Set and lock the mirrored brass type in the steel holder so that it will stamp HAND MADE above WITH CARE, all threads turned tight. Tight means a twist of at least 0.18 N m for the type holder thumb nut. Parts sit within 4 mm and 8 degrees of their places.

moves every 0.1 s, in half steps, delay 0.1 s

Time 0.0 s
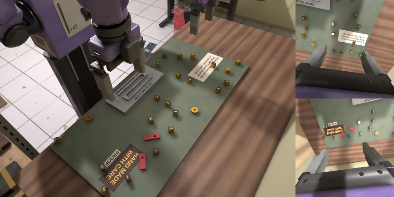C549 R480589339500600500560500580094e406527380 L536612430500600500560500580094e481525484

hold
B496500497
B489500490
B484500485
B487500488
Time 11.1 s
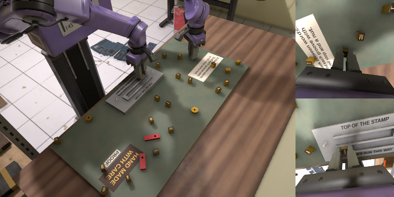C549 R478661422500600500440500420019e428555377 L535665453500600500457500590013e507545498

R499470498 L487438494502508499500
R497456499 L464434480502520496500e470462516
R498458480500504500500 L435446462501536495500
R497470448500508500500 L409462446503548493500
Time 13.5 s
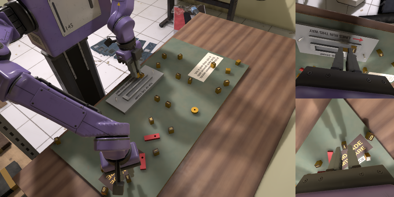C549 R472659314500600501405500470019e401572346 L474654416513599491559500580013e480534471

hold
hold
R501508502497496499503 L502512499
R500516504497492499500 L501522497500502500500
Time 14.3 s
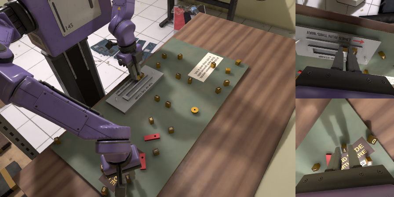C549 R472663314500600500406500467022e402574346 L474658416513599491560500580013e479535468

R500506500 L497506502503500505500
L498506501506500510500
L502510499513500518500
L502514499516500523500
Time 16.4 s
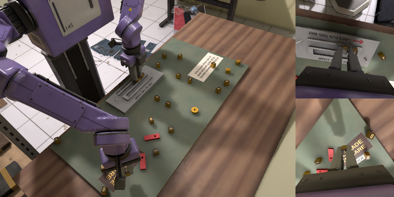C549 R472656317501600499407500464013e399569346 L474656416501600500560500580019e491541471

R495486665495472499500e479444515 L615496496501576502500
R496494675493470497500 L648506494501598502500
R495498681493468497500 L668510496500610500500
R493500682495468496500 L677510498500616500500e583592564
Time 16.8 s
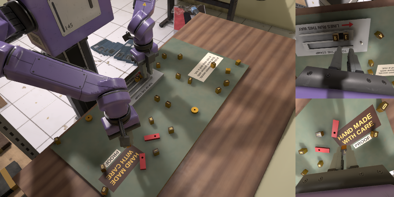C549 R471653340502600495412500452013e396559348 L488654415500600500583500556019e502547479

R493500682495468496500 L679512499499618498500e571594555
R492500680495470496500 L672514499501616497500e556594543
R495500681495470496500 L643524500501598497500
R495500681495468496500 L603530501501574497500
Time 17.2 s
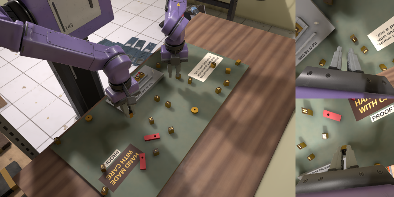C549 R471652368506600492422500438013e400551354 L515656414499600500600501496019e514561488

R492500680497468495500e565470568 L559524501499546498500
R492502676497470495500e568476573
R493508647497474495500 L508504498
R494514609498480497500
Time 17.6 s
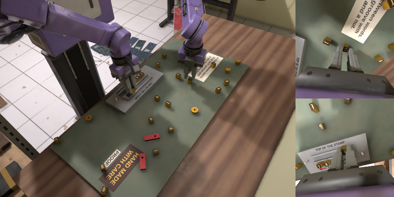C549 R470652396510599491433499425013e410546365 L528660414500600500593501464019e517569489

R497514565
hold
L499500498
hold
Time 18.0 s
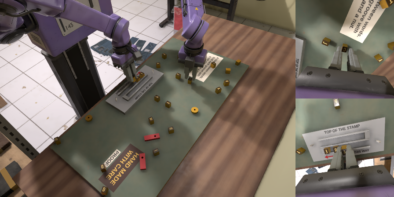C549 R470654410512599490440499420013e417545372 L528660414500600500593500463019e517569489

hold
hold
R501512502 L500508500500504500503
R500524500 L498516501500508500500
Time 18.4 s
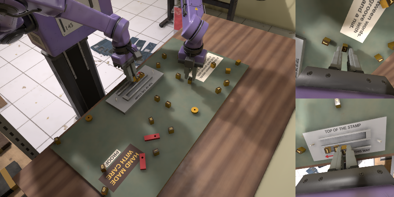C549 R470654411512599491440500420013e417545373 L528660414500600500593500463019e517569489

R500528500 L498526501500508500500
R500522500 L498532501
R498514501 L500526500
R495508503503500501500 L500516500
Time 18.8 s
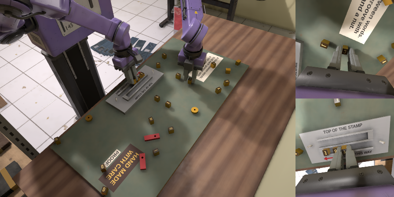C549 R470658411512599491440500420013e419547373 L528664414500600500592500460022e518571489

R495506503505500504500
R498506501508500509500
R502508499513500518500
R505512501516500523500
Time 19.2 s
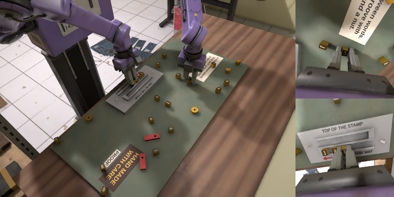C549 R470659411509599493440500420013e419548372 L528665414500600500592500460022e518572488

R508510505513500518500
R511506510
R510502513
R510502513
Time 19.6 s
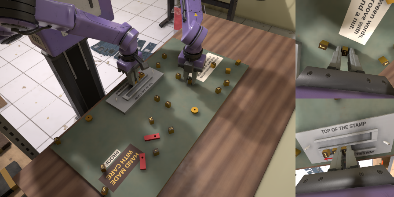C549 R471661412500600500440500420013e421554369 L528665414500600500592500460022e518572488

hold
hold
hold
hold
R500500500500500500510 L500500500500500500484
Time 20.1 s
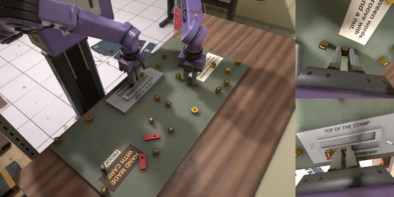C549 R472661413500600500440500420013e422554370 L528665414500600500592500460022e518572488

R500500500500500500506
hold
hold
R500494500 L500484500
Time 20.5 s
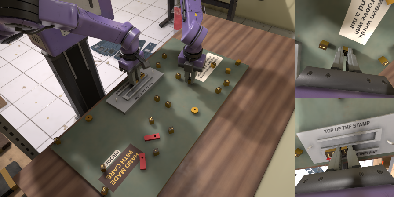C549 R472661413500600500440500420019e422554370 L528665414500600500592500460013e518572488

R500484500 L500456500
R500470500 L487438498502512499500e496472512
R497456499 L466436497503534498500e495472510
R489458490500514500500 L434448495505558497500e494478506
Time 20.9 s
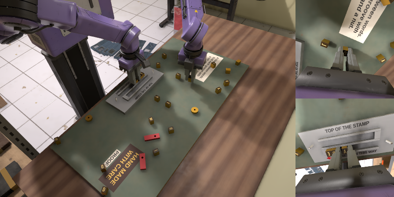C549 R472659413500600500440500420019e421553369 L528660414500600500591500459013e517569489

R474472473500540500500 L409462492505580497500e493482497
R456488454500572500500 L389476490506596494500e493486488
R437496435500600500500 L376486489506604494500e491490477
R425500422500618500500 L371492487505610492500e489494470
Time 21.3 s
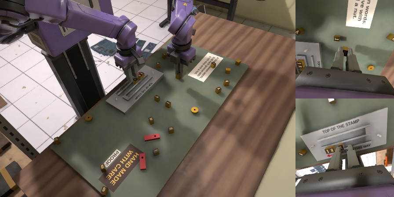C549 R469654410500600500428500431019e416548369 L516653413502600502570500429013e516566489

R419502416500630500500 L366496488505612492500e487498463
R416502415501634502500 L366498488504612491500e487502459
R416502415501636502500 L365500486501612490500e486506454
R415502414499636503500 L369502484499610491500e484510451
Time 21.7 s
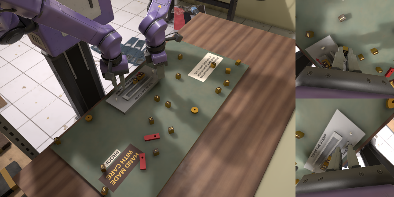C549 R457655398501600500401501490019e406539369 L496652411508600501517500402013e514565484

R415502414498634501500 L371504484498606492500e484514451
R417502413498634501500 L387506487499594494500
R418502414498634501500 L409510489497576495500
R418502414498636501500 L438510493498552497500
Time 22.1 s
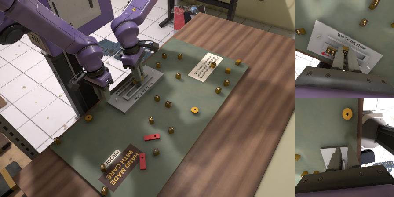C549 R444655384501600500419500559019e396531372 L476653409512599495461500408013e512567476

R418502414498636501500 L466508495497530499500
R417502413498636501500
R417502413500634500500 L496502500
R417502413501634502500
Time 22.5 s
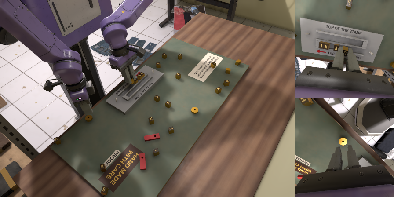C549 R431655371500600500480500598019e391527377 L468654408512599491441500420013e511568473

R415502414501634502500e471496499
R417504413499634503500e478500495
R418510414498634501500
R427516425498622501500
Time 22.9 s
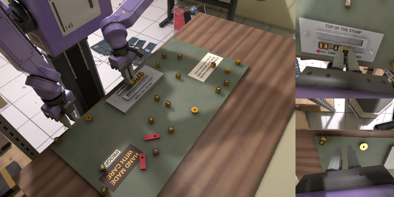C549 R417656357500600501550499586019e386526377 L468654408512599491440500420013e511569473

R444522443498598501500
R464522463499568503500
R481516481 L500500500
hold
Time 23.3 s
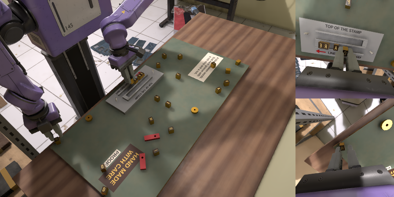C549 R407659347500600500590500544019e385527374 L468654408512599491440500420013e511569473

hold
hold
L498512501
L498524501
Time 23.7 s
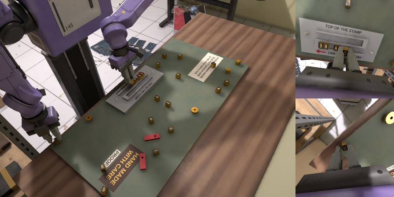C549 R406660346499600500593500537019e387528373 L468654408512599491440500420013e511569473

L498528501
L498522501
L497514502
L496508505501500502500
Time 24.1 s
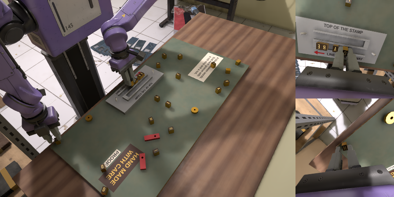C549 R407660346499600500593501538019e387528373 L468658408512599491440500420013e510570472

L498506504503500505500
L499506503508500509500e507518503
L503510501513500518500
L505512501515500521500
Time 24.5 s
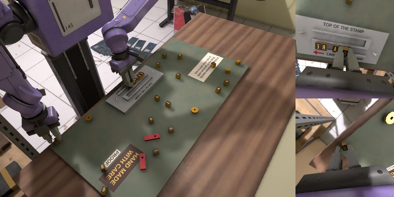C549 R406660346499600500593501538019e387528373 L467659408510599492440500420013e511571472

L508510505513500518500
L509506511
L510502513
L509502511
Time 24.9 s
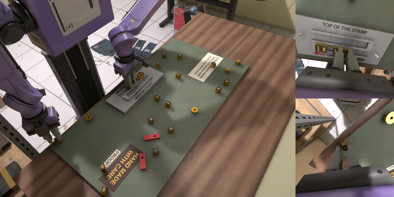C549 R407660346499600500593501538019e387528373 L468661409500600499440500420013e513575473

hold
L503500505
hold
L501500502
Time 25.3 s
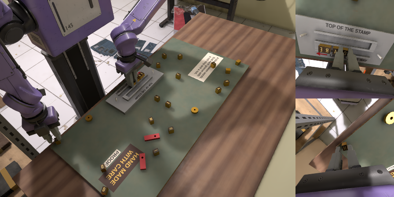C549 R407660346499600500593501538019e387528373 L469661410500600500440500420013e513575475

hold
hold
L500500500500500500510
L500500500500500500506
hold
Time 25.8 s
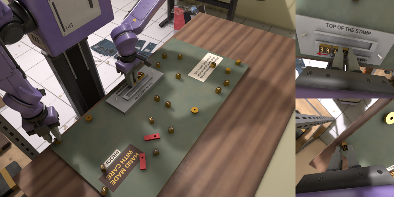C549 R407660346499600500593501538019e387528373 L469661410500600500440500420023e513575475

hold
L500498500
L500488500
L499476498
L499462498
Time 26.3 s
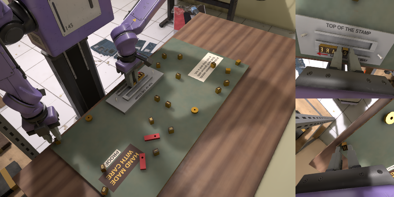C549 R407660346499600500593501538019e387528373 L469661410500600500440500420019e513575475

L507456503500498500500e502480515
L539466511500488500500e512486535
L578482521500474500500e524494558
L622494531500460500500e530500580
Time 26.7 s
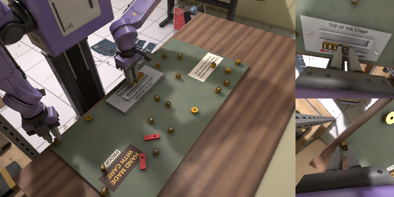C549 R406660346499600500593500538019e387528373 L471655411500600500441500419019e514572477

L653500540500448500500e531506593
L671502546500442500500
L679504548500440500500
L682504549500440500500
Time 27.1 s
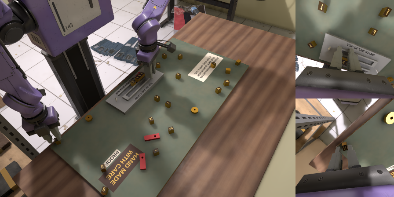C549 R407660346499600500593501538019e387528373 L492654416500600500463500407019e518572491

L682504549502440499500e510512571
L682502549502440499500e507516559
L682504549502440499500e505518544
L683504551502438499500e503516528
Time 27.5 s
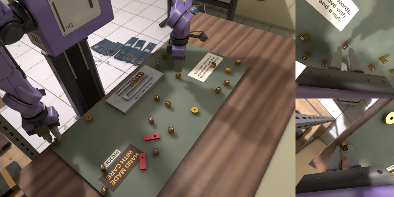C549 R407660346499600500593500538019e387528373 L520655423500600500494500400019e521574503

L682504549500438500500e503516512
L682504549500440500500e502518496
L682504549501440497500e502522480
L682506549501440497500e503532458
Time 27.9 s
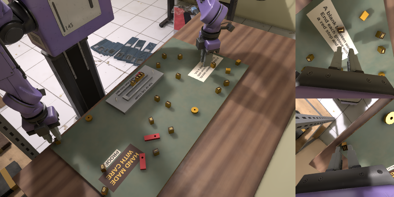C549 R407660346499600500593500538019e387528373 L548655430499600500527500404019e521577506

L672510545501442497500e500542439
L639518537501452497500
L597524525501464497500
L554522512501478497500
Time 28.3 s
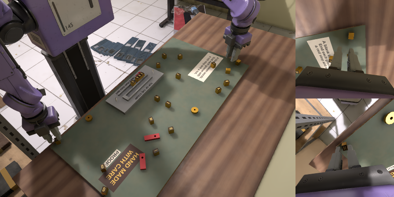C549 R407660346499600500593501538019e387528373 L575657438499600500556501417019e521583498

hold
L508504498499496498500
hold
hold
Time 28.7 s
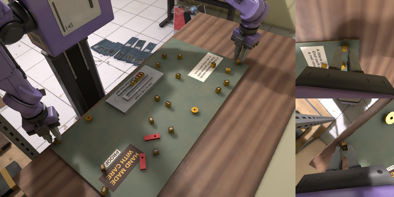C549 R407660346499600500593501538019e387528373 L582660439500600500563500423019e521586493

L500500500
hold
L500502500500502500503
L498508501500504500500
L497518499500506500500
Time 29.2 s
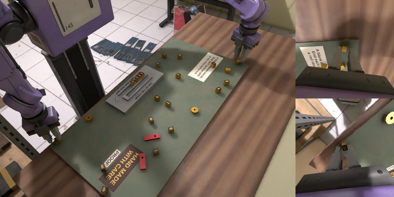C549 R407660346499600500593501538019e387528373 L582660439500600500563500423022e521586493

L497528499500506500500
L498532501
L498526501
hold
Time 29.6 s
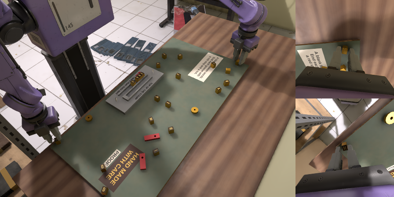C549 R407660346499600500593501538019e387528373 L582664439500600500561500421022e521588493

hold
hold
L500500500500500500484
hold
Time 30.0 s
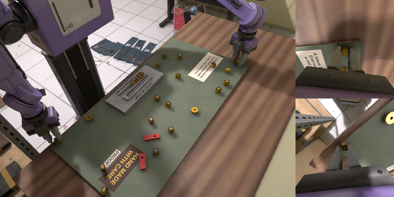C549 R407660346499600500593501538019e387528373 L582665439500600500561500421022e521589493

hold
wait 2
L500482500
L500454500
L482434494500506500500
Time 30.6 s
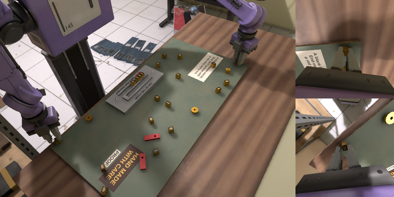C549 R407660346499600500593501538019e387528373 L582665439500600500561500421013e521589493

L454432486502516499500
L413446476502530496500e503446559
L379464466502540496500e501452563
L351480459502548496500e498458555
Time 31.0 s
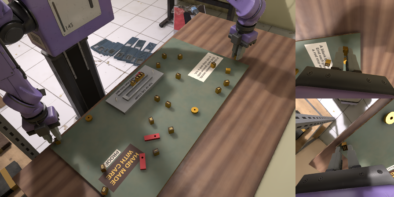C549 R407660346499600500593501538019e387528373 L577655437501600500555500417013e521581498

L338490453502552496500e496466540
L333496452502552496500e496474521
L330498451502552496500e496478505
L330500451502552496500e495480489
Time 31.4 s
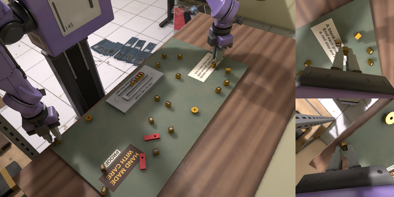C549 R407660346499600500593501538019e387528373 L553653431504600501532500405013e521575505

L330500451501554495500e495482477
L330500451501554495500
L332500450500554496500
L331500448500554496500
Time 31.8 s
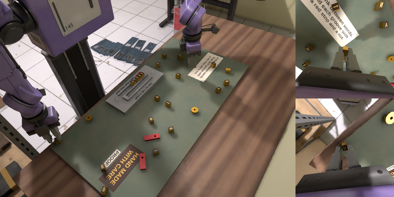C549 R407660346499600500593501538019e387528373 L527653423508600501504500400013e520572503

L332500450500552496500e486488427
L332500450500552496500
L332500450497552495500
L332500450497552495500e467492403
